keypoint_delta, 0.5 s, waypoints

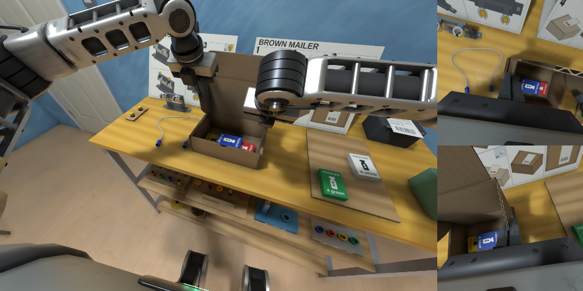R 136 248 342, 24 75 62, 93 0 -36, 2. L -49 220 425, 13 92 37, 94 0 -33, 2. Base. Head 12 47. Camera 399, 0 73 68, 100 0 0

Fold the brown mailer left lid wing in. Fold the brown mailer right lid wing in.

R487554467520444543512444547 L482544452519461559527461557 B500500500
